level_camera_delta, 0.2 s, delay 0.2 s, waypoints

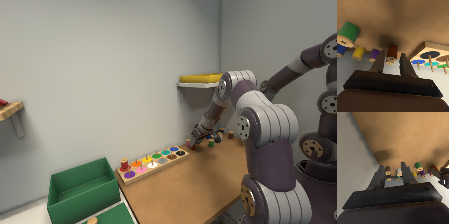R 415 312 781, -19 94 29, -82 1 -57, 44. L 124 399 799, -32 83 46, -83 0 -56, 41. Base. Camera 1246, -2 25 97, 100 7 0

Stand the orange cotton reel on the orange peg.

R499500500500500500500 L490517513500500500500 B500500500
